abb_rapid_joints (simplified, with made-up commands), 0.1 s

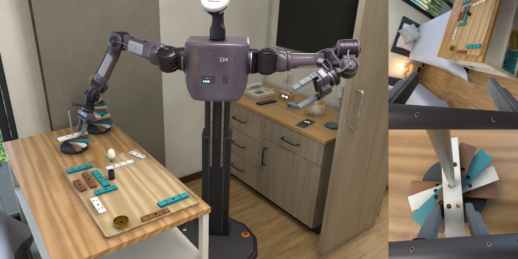R joints 61 120 -147 77 17 19 -65, -12 -743 89, 32 -29 -90, -68 -73 0, 39. L joints 92 100 -69 107 -77 60 158, 386 332 473, 20 -84 -50, -55 33 -77, 110. Torso joints 866. Base. Camera 1786 100 951, -91 -11 -41, -12 99 0
T_ROB_R: MoveAbsJ [61.3,120.0,-146.5,76.8,17.4,18.5,-65.3], v10, fine, tool0;
T_ROB_R: g_MoveTo 39.1;
T_ROB_L: MoveAbsJ [91.9,99.7,-69.4,106.8,-77.4,60.0,157.9], v10, fine, tool0;
T_ROB_L: g_MoveTo 110.0;
Set_torso [865.8];
Set_base [0.0,0.0,0.0];

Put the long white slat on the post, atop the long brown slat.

T_ROB_R: MoveAbsJ [61.3,120.0,-146.5,76.7,17.4,18.6,-65.2], v10, fine, tool0;
T_ROB_R: g_MoveTo 44.1;
Set_base [0.1,0.0,0.0];
